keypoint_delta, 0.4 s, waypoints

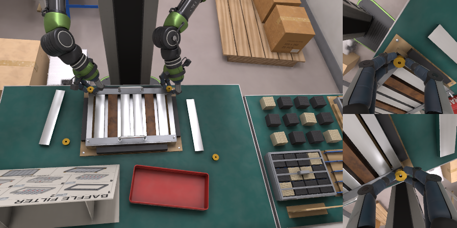R -200 821 505, -1 100 0, -96 -1 28, 15, tips 0 -17 145, 12 16 146, -12 15 146. L 107 822 536, -1 100 1, 62 1 -79, 15, tips 0 18 145, 12 -15 146, -12 -14 146. Base. Camera 877, 12 88 45, 99 -14 0

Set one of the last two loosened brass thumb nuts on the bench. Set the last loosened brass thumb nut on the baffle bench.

R499499501484500525522501477t500516494i500489496m500489496 L501499501499500530502501469t500487495i500512496m500513495
